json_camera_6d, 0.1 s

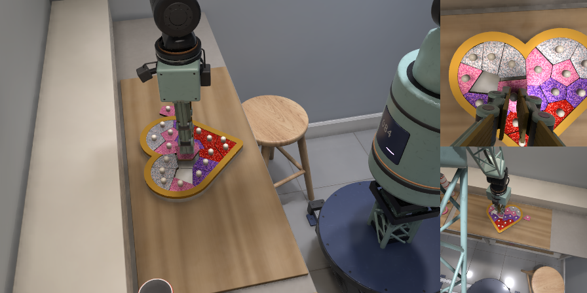R -78 -10 1020, 1 72 69, -2 -69 72, 12. Base. Camera 783, -1 -72 -70
{"arm": {"position": [-0.078, -0.010, 1.020], "rotation": [-1.000, 0.025, -0.009, -0.024, -0.691, 0.722], "gripper": 0.012}, "base": [0.000, 0.000, 0.000]}

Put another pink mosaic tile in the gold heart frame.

{"arm": {"position": [-0.079, -0.001, 1.029], "rotation": [-1.000, 0.025, -0.010, -0.024, -0.691, 0.722], "gripper": 0.000}, "base": [0.000, 0.000, 0.000]}
